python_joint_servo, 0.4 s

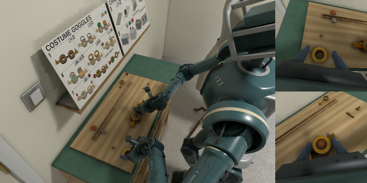R joints 44 12 -80 98 2 -104 -81, 460 -48 55, 62 -31 -72, -45 -89 1, 67. L joints 57 68 -99 128 10 -55 -98, 410 243 62, 64 -9 -76, -14 -99 0, 75. Torso joints 442. Base. Camera 196 625 911, 27 -65 -71, -92 -39 0
right.servo_j([0.764, 0.215, -1.392, 1.711, 0.036, -1.823, -1.415])
right.gripper.move(0.067)
left.servo_j([0.987, 1.193, -1.722, 2.241, 0.168, -0.955, -1.706])
left.gripper.move(0.075)
torso.move(0.442)
base.move(0.000, 0.000, 0.000)

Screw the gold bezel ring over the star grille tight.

right.servo_j([0.786, 0.220, -1.369, 1.738, 0.097, -1.846, -1.474])
